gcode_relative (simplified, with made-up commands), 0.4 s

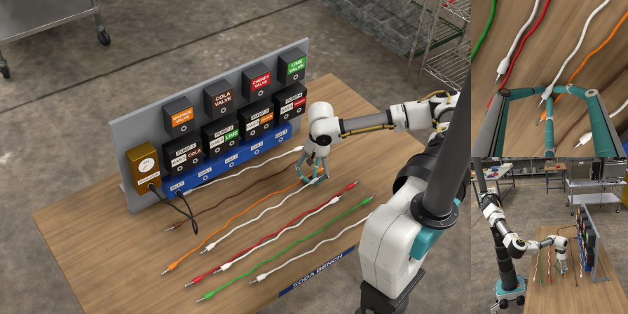R 481 -374 12, 0 0 -100, 99 -16 0, 20, tips 0 -17 199, 14 8 198, -13 8 198. Base. Camera -214 737 1492, 47 -50 -73, -73 -68 -1

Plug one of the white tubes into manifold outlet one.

G91 G1 X0.7 Y-0.4 Z-0.6 A0.0 B0.0 C0.0 S25.3
M100 (thumb) 0.0 -0.5 1.1
M100 (index) 0.9 0.5 1.2
M100 (middle) -1.6 0.9 1.1
